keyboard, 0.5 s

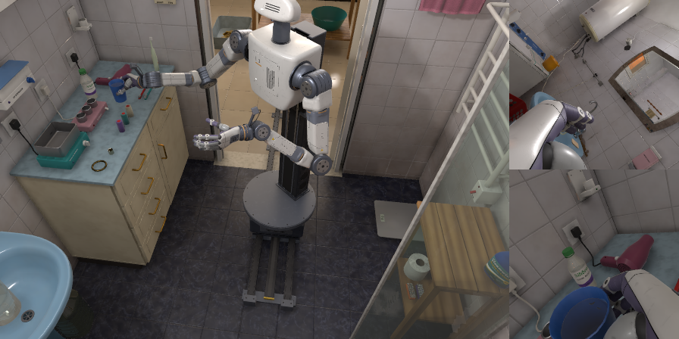R -670 1037 1502, -84 49 -24, -27 0 96, 56, tips 15 9 124, 21 80 125, 4 80 125, -13 79 122, -27 86 109. L -200 903 1044, -95 -12 28, 27 8 96, 96, tips 15 12 123, 21 -106 124, 4 -106 125, -13 -107 122, -28 -104 102. Base. Camera 2054, -1 73 68, 100 1 0

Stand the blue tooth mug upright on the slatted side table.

R> d51 r5 s25 q2 x15 little 0 -1 0
